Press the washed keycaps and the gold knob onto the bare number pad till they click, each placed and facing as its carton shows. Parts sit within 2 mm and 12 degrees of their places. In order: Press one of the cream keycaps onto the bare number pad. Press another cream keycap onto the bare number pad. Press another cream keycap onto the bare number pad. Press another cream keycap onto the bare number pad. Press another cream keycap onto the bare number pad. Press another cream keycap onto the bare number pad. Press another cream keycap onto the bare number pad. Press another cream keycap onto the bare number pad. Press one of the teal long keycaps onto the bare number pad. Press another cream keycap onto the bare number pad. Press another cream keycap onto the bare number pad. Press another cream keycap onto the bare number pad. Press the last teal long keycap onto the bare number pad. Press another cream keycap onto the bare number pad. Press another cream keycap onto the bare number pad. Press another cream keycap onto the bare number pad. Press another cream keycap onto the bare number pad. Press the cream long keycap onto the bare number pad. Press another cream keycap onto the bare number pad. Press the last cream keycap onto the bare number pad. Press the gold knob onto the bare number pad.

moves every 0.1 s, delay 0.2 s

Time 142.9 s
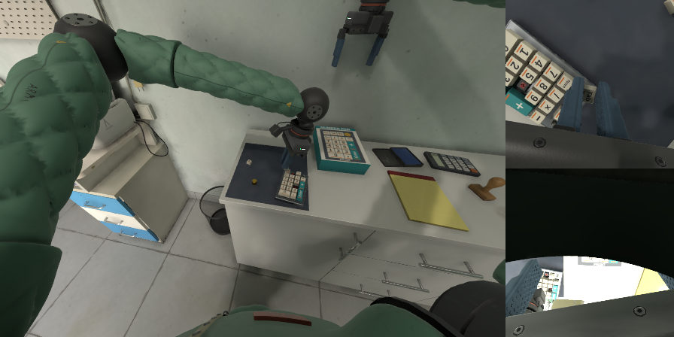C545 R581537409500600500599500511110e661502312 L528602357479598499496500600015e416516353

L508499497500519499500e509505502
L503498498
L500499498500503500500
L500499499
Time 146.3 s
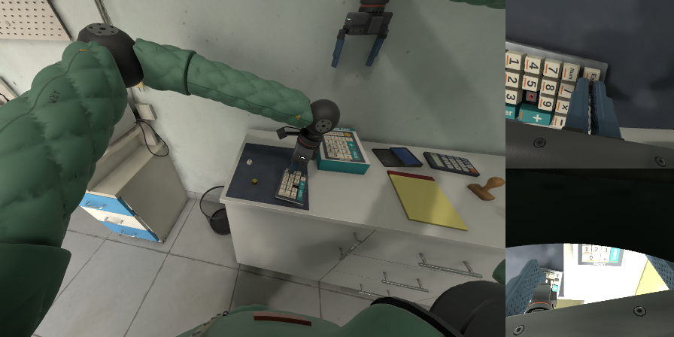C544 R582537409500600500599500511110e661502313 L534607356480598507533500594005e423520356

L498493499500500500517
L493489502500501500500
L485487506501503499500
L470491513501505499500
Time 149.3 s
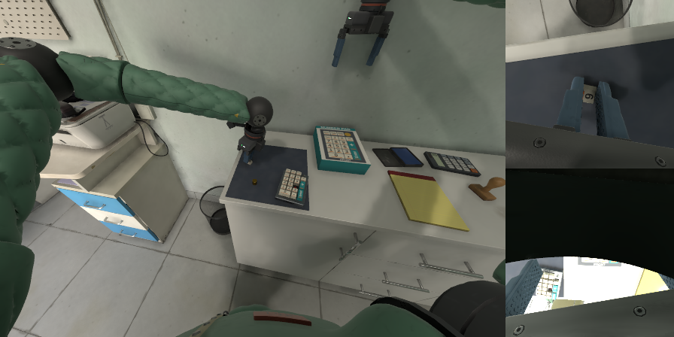C545 R582537409500600500599500511110e661502312 L495612376482598511553500585015e385525345

L510474489500498500500e510487501
L521478479500497500500
L530487470500495500500
L539495462500494500500
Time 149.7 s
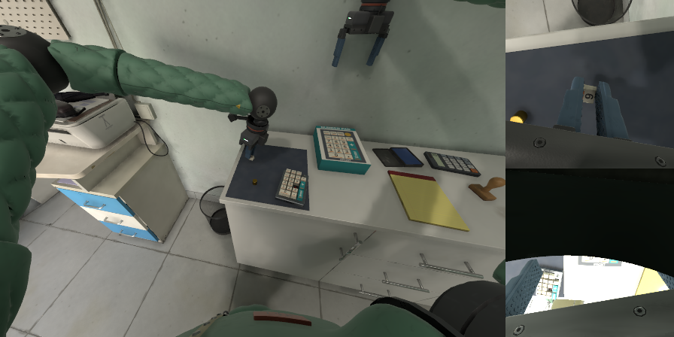C545 R582537409500600500599500511110e661502312 L498604373482598511552500586015e386520345

L544498457500493500500
L546499455500493500500e550499515
L545499455500493500500e551498513
L541499458500493499500e549500510
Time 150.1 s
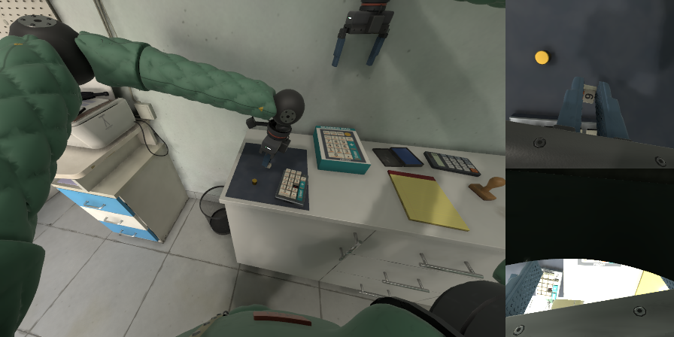C545 R582537409500600500599500511110e661502312 L514602357481598509544500590015e400517349

L536500463500494499500
L526500474500496499500
L515501485500497500500
L507501492
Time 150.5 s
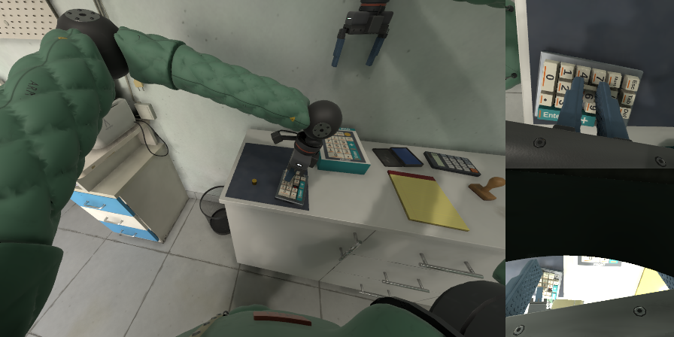C545 R581537409500600500599500511110e660502312 L531602341480598508535500594015e421515354

hold
hold
hold
L499504499
L499508499500501500500
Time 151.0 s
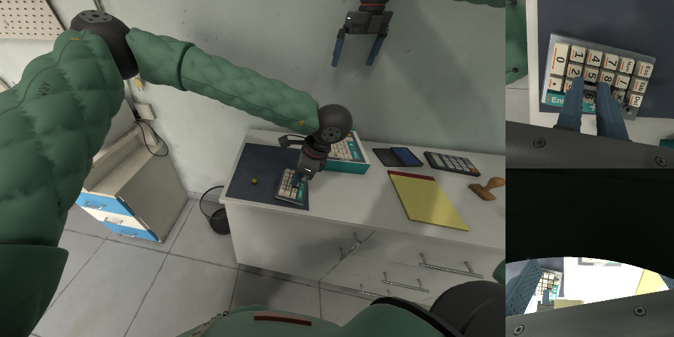C545 R581537409500600500599500511110e660502312 L533603339480598507534500594015e424515354

L499509499
L499505499
hold
L500499499500500499510
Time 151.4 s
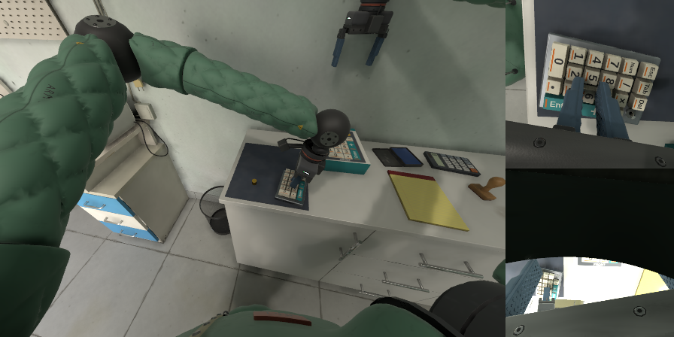C545 R581537409500600500599500511110e660502312 L533606339480598507534500594015e424517354

L500499499500500499505
L499499499500500500500
hold
hold
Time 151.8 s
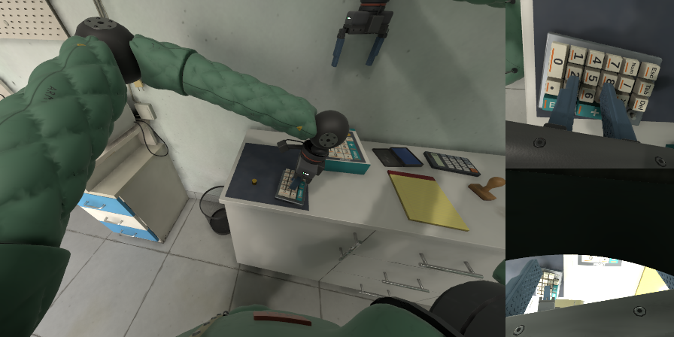C545 R581537409500600500599500511110e660502312 L533607339481598507534500594025e424518355

hold
L500498499
L500496499
L499493499500500500487
L499494499
hold
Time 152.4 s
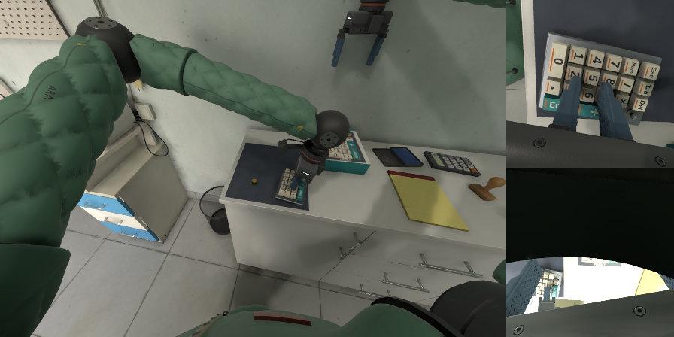C545 R581537409500600500599500511110e660502312 L533606339480598507534500594020e424517355

hold
hold
L499504499
L499509499
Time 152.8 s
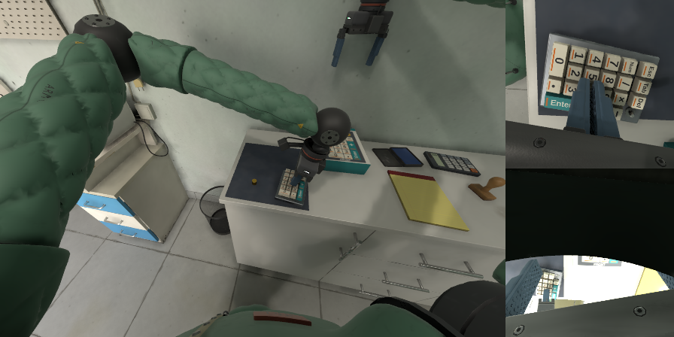C545 R581537409500600500599500511110e660502312 L533605339480598507534500594003e424517354

L499511499
L499512499
L499513499
hold
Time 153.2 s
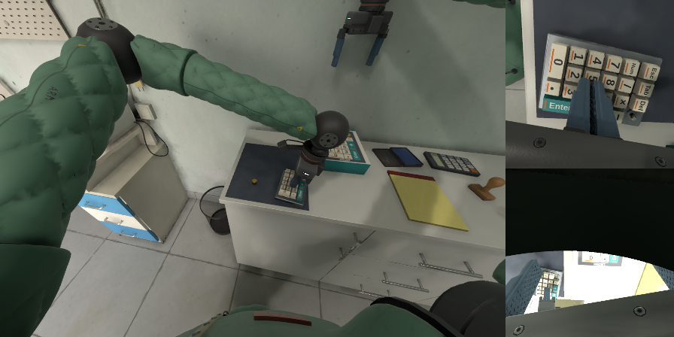C545 R581537409500600500599500511110e661502313 L533607340480598507534500594003e425518355

hold
hold
L499502499
L498493499500500500520
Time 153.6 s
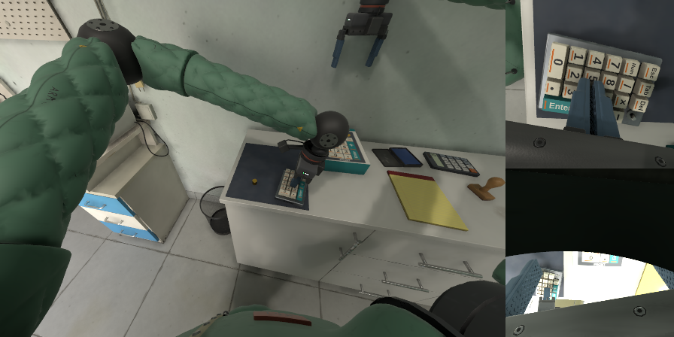C545 R582538410500600500599500511110e661503313 L533607340480598507534500594003e425518356

L494488500
L487487501
L475491504
L464496508e464501495
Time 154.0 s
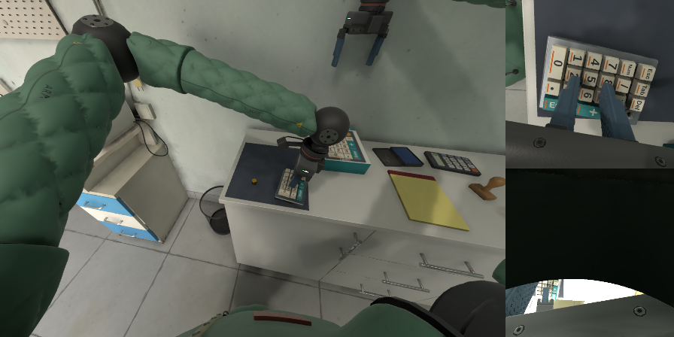C545 R581537409500600500599500511110e660502312 L532604339480598507534500594023e423517354

L454498512e454500491
L449500513e449503489
L451502512e452505488
L458505510
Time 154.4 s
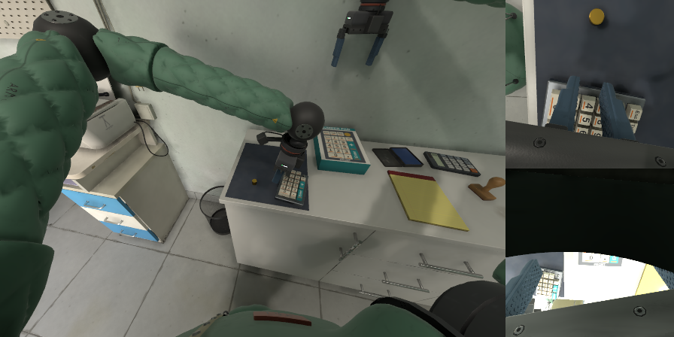C545 R581537409500600500599500511110e660502312 L517603344480598507534500594023e409515351

L470507506
L482506504
L491503501
L496501500
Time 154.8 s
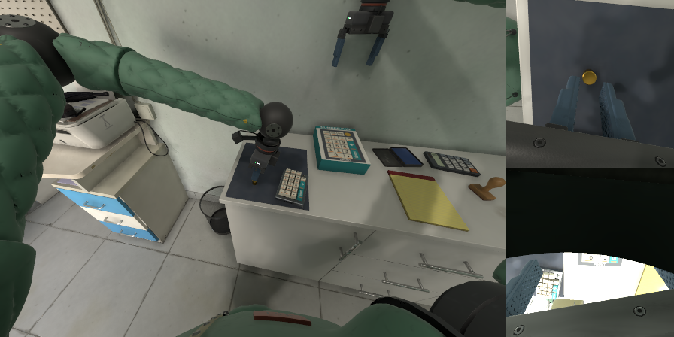C545 R582537409500600500599500511110e661502312 L502605347481598507534500594023e392517346

hold
hold
L500507499
L500514499
L500514499
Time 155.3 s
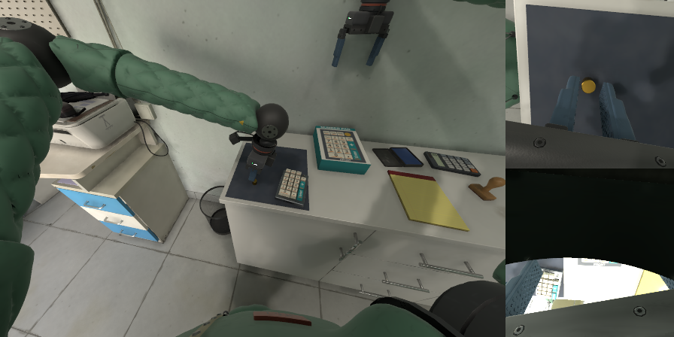C545 R582537409500600500599500511110e661502312 L500606348480598507534500594023e390518346

L500507500
L499502499
L499500499500500500489
hold
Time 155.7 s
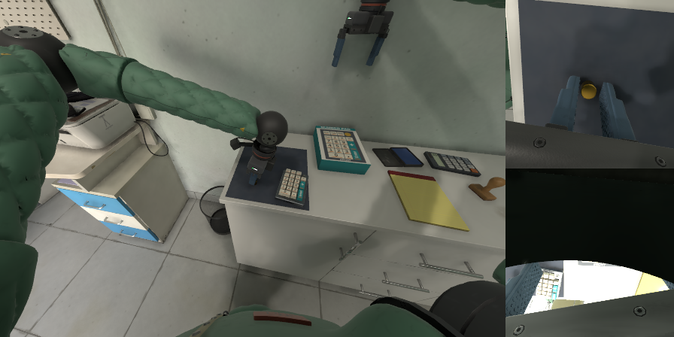C545 R582537409500600500599500511110e661502312 L501611348480598507534500594023e391521347

hold
hold
L500498499
L499491499500500499495
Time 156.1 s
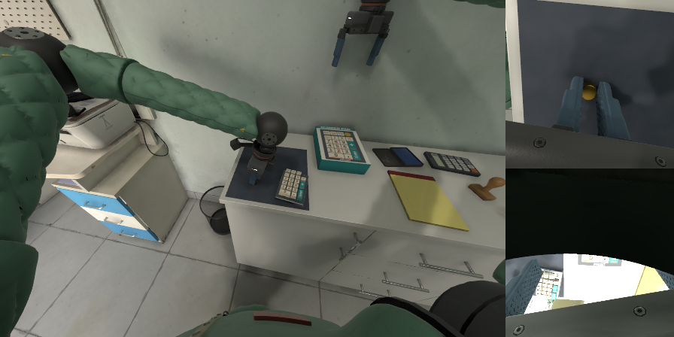C545 R582537409500600500599500511110e661502312 L500612348480598507534500594016e391521347

L500483499
L506476499
L516475500e517488503
L532480502e533490509
L546488503e548497514
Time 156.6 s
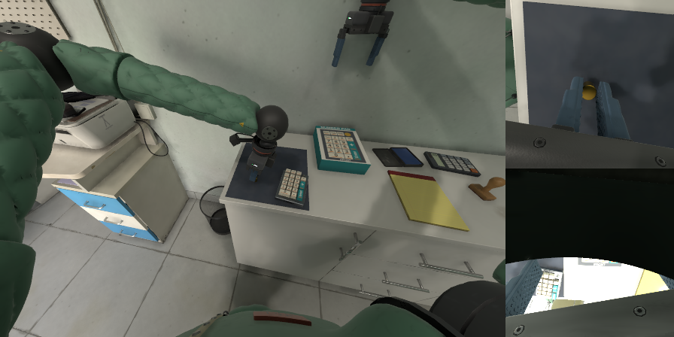C545 R582537409500600500599500511110e661502312 L501606348481598507534500594016e391518346

L559495504e561502517
L565498504e567507517
L562499504501500500500e563509514
L554500503e555510510
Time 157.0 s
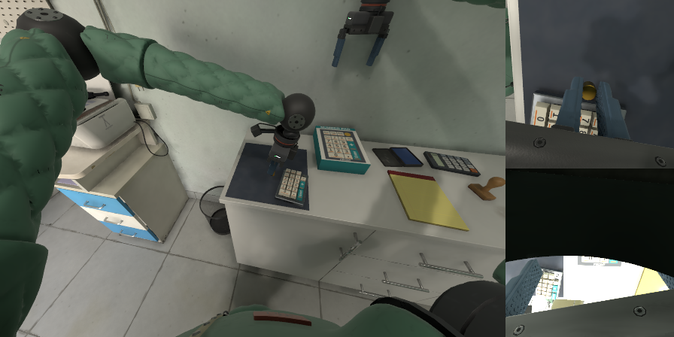C545 R582537409500600500599500511110e661502312 L519601350480598506534501594016e408514351

L539500501e541508506
L524501500
L510500500
hold
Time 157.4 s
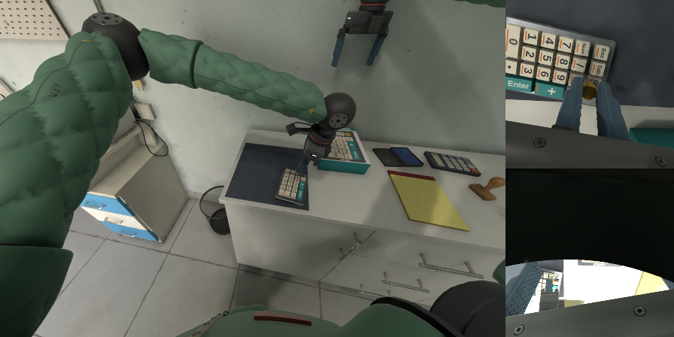C545 R581537409500600500599500511110e660502312 L541601351480598507534500594016e430516355

hold
hold
L499502499
L499505499
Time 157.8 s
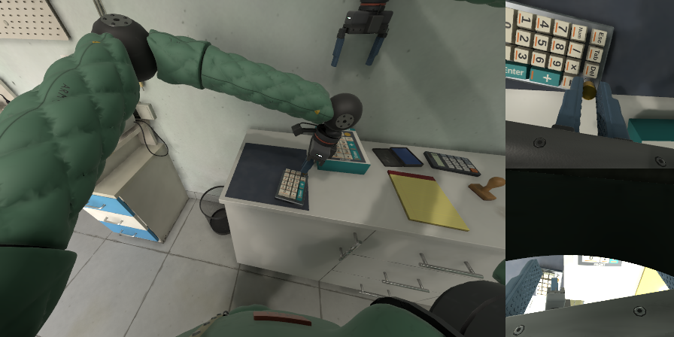C545 R581537409500600500599500511110e660502312 L544602352480598507534500594016e432517355

L499506499
L499504499
L499503499
L499504499
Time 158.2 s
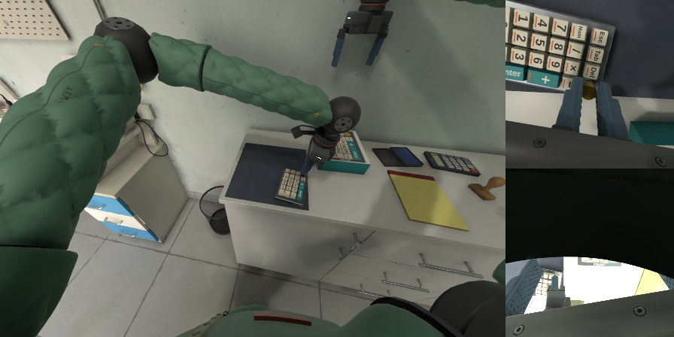C545 R581537409500600500599500511110e660502312 L544604352480598507534500594016e433518355

hold
hold
hold
L499500499
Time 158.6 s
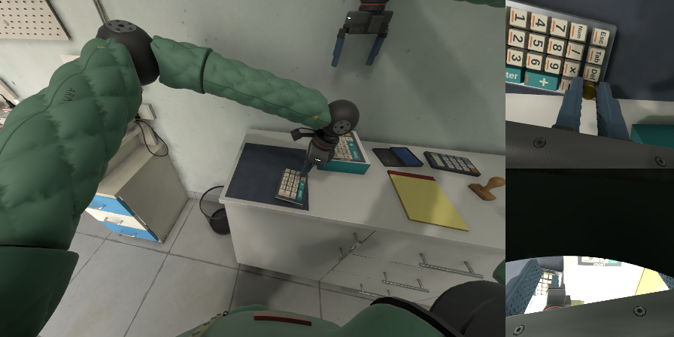C545 R581537409500600500599500511110e660502312 L544606352480598507534500594016e433519355

L499501499
hold
L500499499500500500510
L500499499500500500505
hold
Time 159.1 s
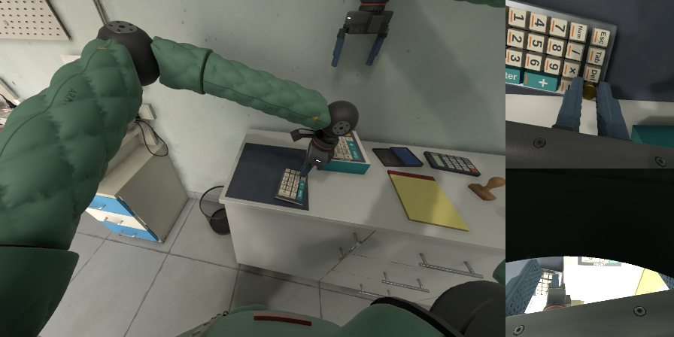C545 R581537409500600500599500511110e660502312 L543606352480598507534500594016e433519356

hold
L499498499
L497494499
L496491500500500500486
L496492500
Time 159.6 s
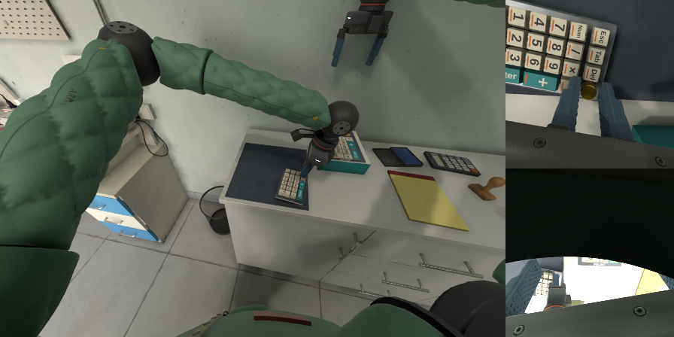C545 R581537409500600500599500511110e660502312 L544606352480598507534500594021e433519356

hold
hold
hold
L500503499
L499508499
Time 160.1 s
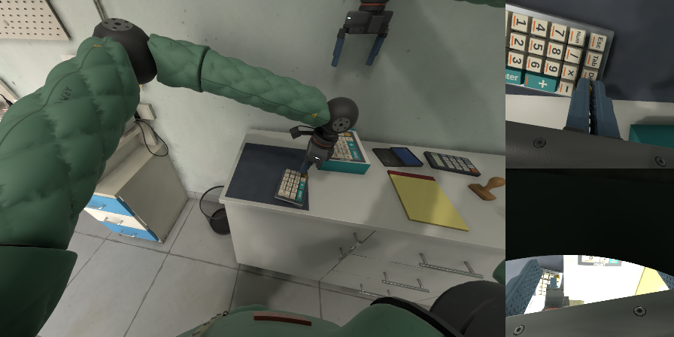C545 R581537409500600500599500511110e660502312 L543604352480598507534500594004e432518355

L499512499
L499513499
L499513499
hold
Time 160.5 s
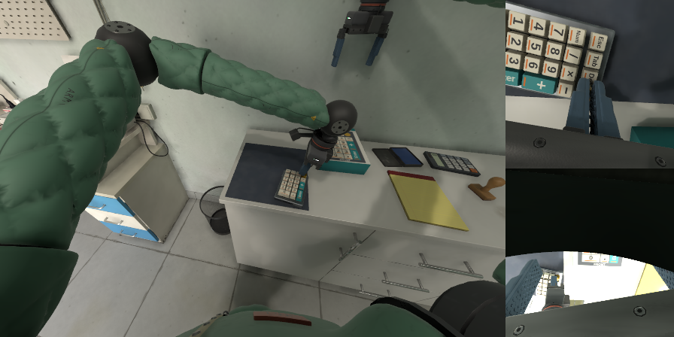C545 R581537409500600500599500511110e661502313 L543606352480598507534500594004e432520356

hold
hold
R500499496 L499502499
R501499491500500500495 L499492499500500499500
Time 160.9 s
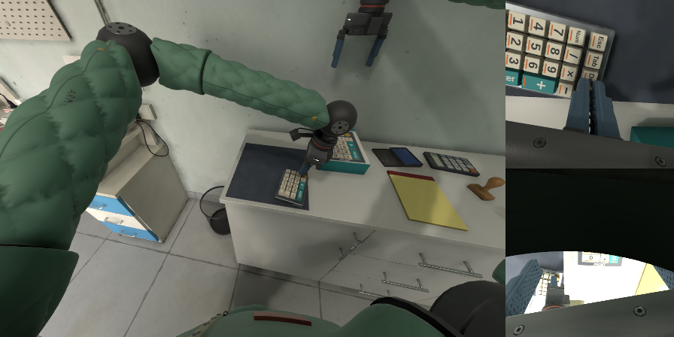C545 R582538410500600500599500511110e661503313 L543606353480598507534500594004e432520356

R503500484499502501500 L499488501500500498500
R504501477498505501494 L500487501499499497500
R508505470496510503500 L500487504498498495500
R511509468494514505492e518515483 L502486507496497493500
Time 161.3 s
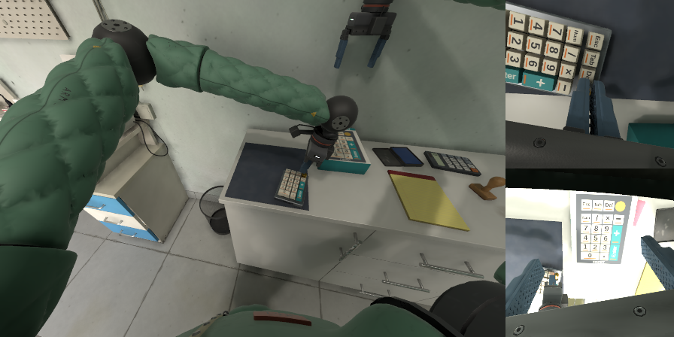C545 R582538405499600499600501509100e662503310 L543603352482598506534500594004e431519355

R515514467491519507500e520518480 L503488512495497490500
R517517468490522507492 L504492516494496488500
R523522469488526508500 L505495523494496487500
R529527468487529510491 L507498528493495485500
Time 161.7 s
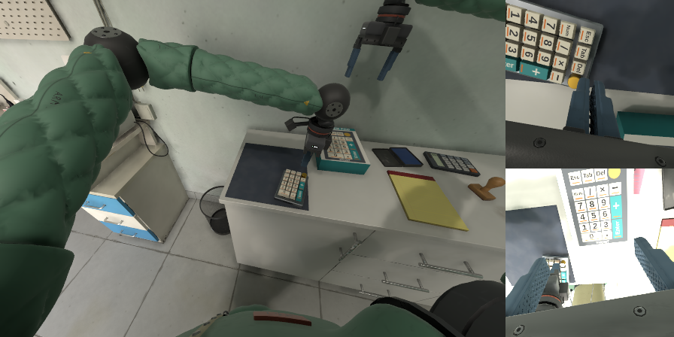C545 R589544391489599489598509483084e672512300 L544599357495600499530502595004e422523356

R534533471486530511500 L508499534492495484500
R538538473485532511495 L508500539491495484500e485539503
R536541481485534511500 L510499543492495483500e491539503
R532542490485533511500 L511499543493495484500e494538502
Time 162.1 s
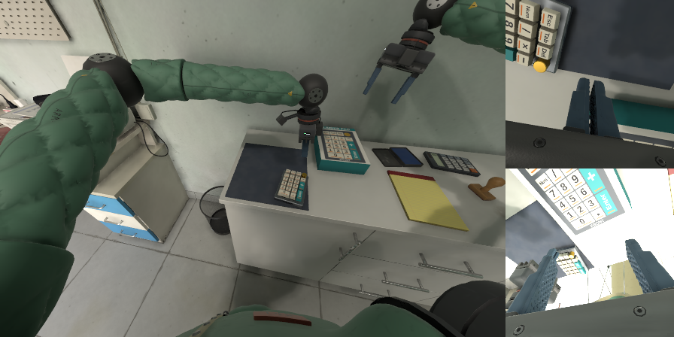C545 R600556381471594480583515446070e681524289 L547599369514598490525507597004e416533357

R529546497485533511500 L510499542492494484500e499538502
R526549502485533511500 L511500539492495484500e503539502
R520548504487531511500 L513499531493496486500
R514547505487530510500 L513500524494496487500
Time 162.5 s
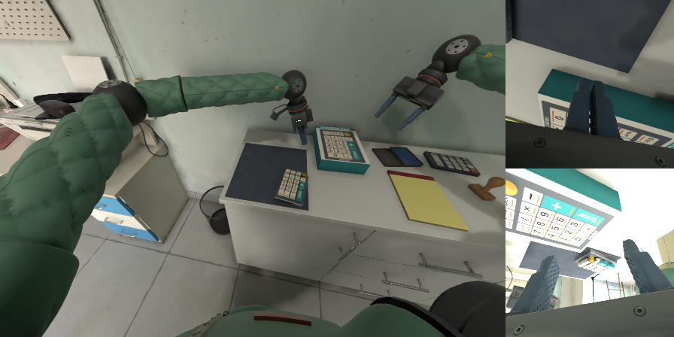C545 R615577378445581482541508409070e690545270 L552599389539590479519514597004e411550357

R504542509488527509500 L514501514495496489500
R495537513490524508500 L512502507496496491500
R491534515491521507500 L511509502497498493500
R491530513493517505500 L510516499499499495500
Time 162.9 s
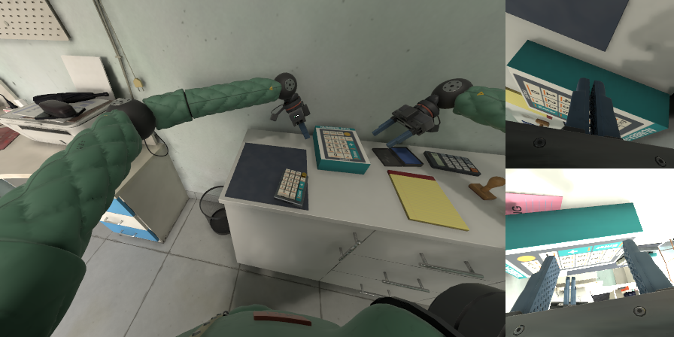C545 R618594381430571492507495400070e692551264 L557599396552582475517519597004e412558357

R491525510495512504500 L509519498
R492520505497508502500 L507518497
R494513502499504501500 L505512496
R496508500 L503508496
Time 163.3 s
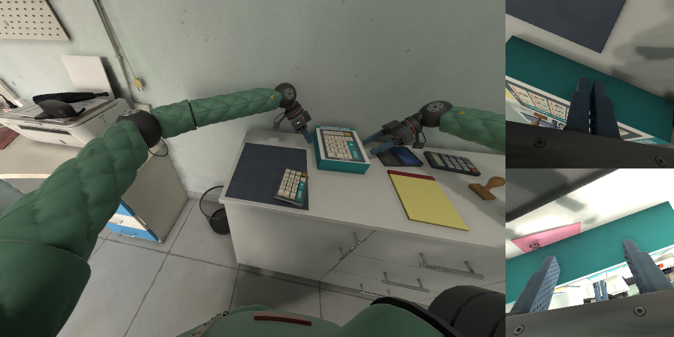C545 R614607386424565502485485402070e691552265 L561607396557578474517520597004e415567357

R497503500
L500500499
R499498499
hold
